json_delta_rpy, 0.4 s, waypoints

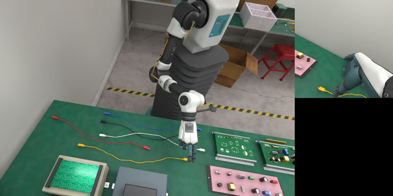R 469 -354 192, 30 2 -95, 79 -57 24, 96, tips 15 -12 123, 24 105 124, 6 106 125, -10 40 66, -22 39 60. Base. Camera 588 -691 870, -53 33 -78, 44 90 8

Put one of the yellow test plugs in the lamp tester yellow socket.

{"arm": {"position": {"x": 2.7, "y": 43.4, "z": -53.8}, "rotation": {"roll": 10.4, "pitch": -0.6, "yaw": 4.6}, "thumb": {"thumb_x": -0.1, "thumb_y": 0.3, "thumb_z": 0.1}, "index": {"index_x": 0.0, "index_y": -1.5, "index_z": 0.5}, "middle": {"middle_x": 0.0, "middle_y": -1.0, "middle_z": 0.0}, "ring": {"ring_x": -0.1, "ring_y": 0.1, "ring_z": 0.6}, "little": {"little_x": 0.3, "little_y": -0.1, "little_z": 0.2}}, "base": {"forward": -0.1, "left": 0.0, "turn_left": 0.0}}
